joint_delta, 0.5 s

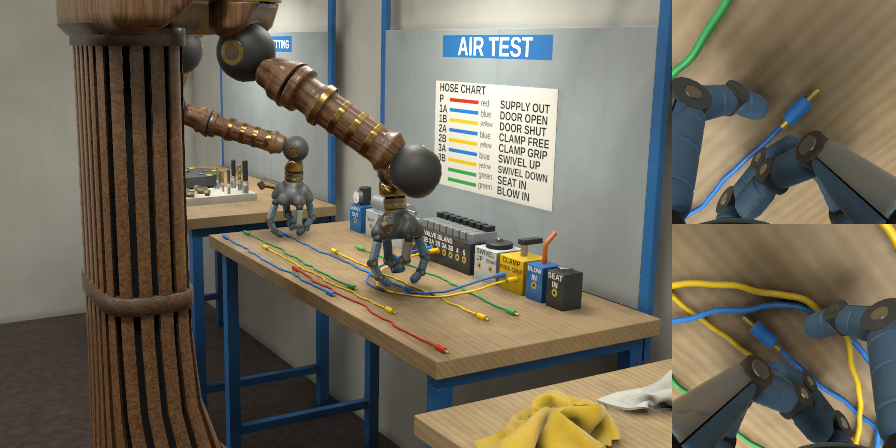R joints 51 59 -111 114 50 -95 -19, 518 -185 27, 0 -17 -98, 2 98 -17, 0, tips 0 35 116, 38 0 174, 0 -6 140, -38 0 173. L joints 83 69 -115 108 52 -80 -54, 519 504 17, 0 18 -98, 0 98 18, 0, tips 0 -35 116, 33 0 172, 0 6 139, -32 0 172. Torso joints 465. Base. Camera -643 -2087 628, 45 87 -20, 89 -46 0

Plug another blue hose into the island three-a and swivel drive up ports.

R505490482479484521490500t500498505i480500490m500494492r520500490 L498487489477487516493500t500501504i481500488m500506491r519500488 B500500500
